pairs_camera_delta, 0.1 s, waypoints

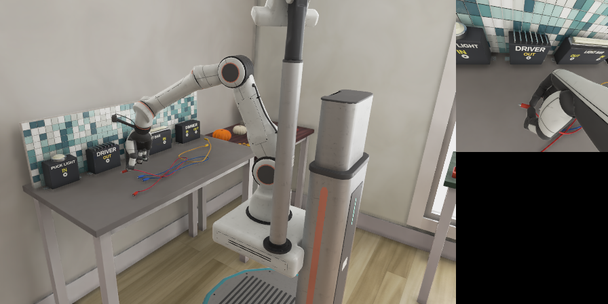R -421 84 1391, -13 99 -4, -36 0 93, 0, tips 24 53 155, 26 76 157, 10 64 89, -15 61 80, -31 59 73. Base. Camera 615, 2 -94 -35

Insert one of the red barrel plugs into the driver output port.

position x=-11 y=-6 z=+11 rotation rx=+2.3 ry=+12.8 rz=+1.7 grip=+1 thumb thumb_x=+1 thumb_y=+8 thumb_z=-4 index index_x=+1 index_y=-7 index_z=-4 middle middle_x=+0 middle_y=+0 middle_z=+0 ring ring_x=+1 ring_y=+0 ring_z=+0 little little_x=+1 little_y=+0 little_z=+0 | base forward=+0 left=+0 turn_left=+0.0
